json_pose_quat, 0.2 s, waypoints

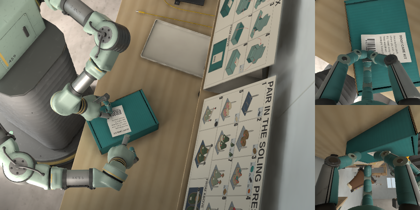R 583 -49 131, -23 60 -77, -94 6 33, 31, tips 0 -24 147, 20 12 147, -20 12 147. L 444 31 105, 38 45 -81, 92 -25 29, 0, tips 0 6 146, 7 -4 146, -8 -5 147. Base. Camera 842 -336 1593, -16 31 -94, 84 54 4
{"right": {"position": [0.583, -0.049, 0.131], "rotation": [0.113, -0.606, 0.718, 0.323], "gripper": 0.031, "thumb": [0.000, -0.024, 0.147], "index": [0.020, 0.012, 0.147], "middle": [-0.020, 0.012, 0.147]}, "left": {"position": [0.444, 0.031, 0.105], "rotation": [0.055, -0.730, -0.609, -0.304], "gripper": 0.000, "thumb": [0.000, 0.006, 0.146], "index": [0.007, -0.004, 0.146], "middle": [-0.008, -0.005, 0.147]}, "base": [0.000, 0.000, 0.000]}

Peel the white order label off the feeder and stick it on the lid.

{"right": {"rotation": [0.113, -0.607, 0.718, 0.322], "gripper": 0.032, "index": [0.021, 0.012, 0.147], "middle": [-0.021, 0.012, 0.147]}, "left": {"position": [0.441, 0.029, 0.105], "rotation": [0.061, -0.719, -0.622, -0.303], "thumb": [0.000, 0.001, 0.144], "index": [0.001, -0.001, 0.143], "middle": [-0.002, -0.001, 0.143]}}
